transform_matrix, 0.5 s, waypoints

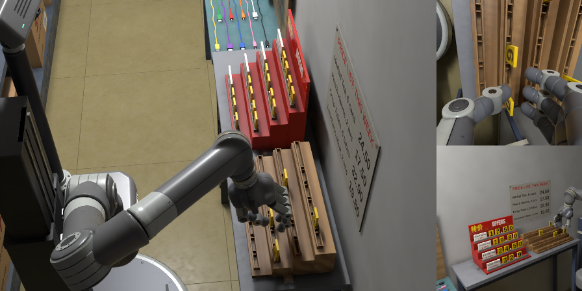R 501 -137 122, 31 0 -95, 95 -4 31, 16, tips 0 -9 174, 30 31 178, 0 30 178, -30 30 178. Camera 291 -1091 1448, 7 68 -73, 99 -12 -2
matrix: 0.039 0.949 0.312 0.501 0.999 -0.040 -0.004 -0.137 0.008 0.312 -0.950 0.122; gripper: 0.016; thumb: 0.000 -0.009 0.174; index: 0.030 0.031 0.178; middle: 0.000 0.030 0.178; ring: -0.030 0.030 0.178

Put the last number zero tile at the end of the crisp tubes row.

matrix: 0.042 0.949 0.312 0.505 0.999 -0.040 -0.012 -0.192 0.001 0.312 -0.950 0.094; gripper: 0.015
